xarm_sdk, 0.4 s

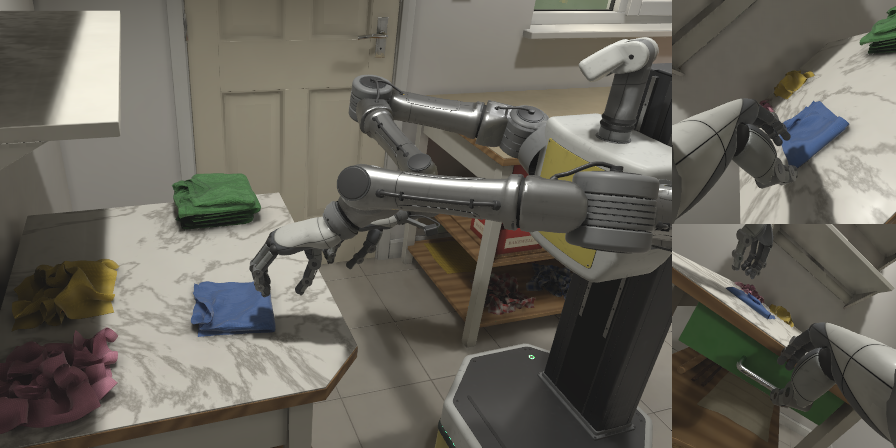R 599 -101 777, 49 0 -87, 87 0 49, 39, tips 14 23 134, 25 79 136, 7 79 135, -11 79 132. L 777 98 879, 17 -5 -98, -96 23 -18, 41, tips 14 -22 134, 25 -80 136, 7 -80 136, -12 -80 131. Base. Camera 979 899 1457, -30 -82 -49, -95 32 5
right.set_servo_cartesian([599.1, -100.9, 777.1, 150.4, 0.0, 89.9])
right.set_gripper_position(322)
right.move_thumb(14.1, 23.3, 134.3)
right.move_index(25.1, 78.6, 135.5)
right.move_middle(6.5, 78.8, 135.4)
right.move_ring(-11.2, 79.0, 131.6)
left.set_servo_cartesian([777.1, 97.6, 878.9, -169.8, -0.3, -103.8])
left.set_gripper_position(339)
left.move_thumb(13.9, -22.0, 134.1)
left.move_index(25.1, -79.6, 135.6)
left.move_middle(6.7, -79.6, 135.7)
left.move_ring(-11.6, -80.3, 131.4)
base.move(0.0, 0.0, 0.0)

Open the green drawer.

right.set_servo_cartesian([599.6, -101.3, 763.5, 150.0, -0.1, 89.9])
right.set_gripper_position(323)
right.move_thumb(14.2, 23.3, 134.3)
right.move_index(25.1, 78.3, 135.5)
right.move_middle(6.5, 78.5, 135.4)
right.move_ring(-11.1, 78.7, 131.6)
left.set_servo_cartesian([775.5, 98.3, 877.4, -169.8, -0.2, -103.8])
left.set_gripper_position(340)
left.move_thumb(14.3, -22.4, 134.1)
left.move_index(25.1, -79.8, 135.6)
left.move_middle(6.0, -79.2, 135.6)
left.move_ring(-11.6, -80.4, 131.4)
base.move(-0.1, 0.0, 0.0)
